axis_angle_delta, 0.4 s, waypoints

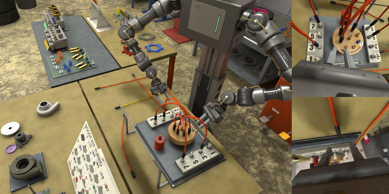R 372 -45 877, 8 70 -71, -99 12 1, 55. L 452 271 972, 55 -32 -77, -51 -86 -1, 24. Base. Camera 1221 587 1876, -53 -51 -68, -70 71 2

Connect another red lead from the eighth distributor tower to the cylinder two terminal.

right position: -0.3 0.0 -6.2; rotation: -0.06 -0.09 -0.99 1.9; gripper: 3.2
left position: 0.0 0.0 0.0
base: 0.0 0.0 0.0
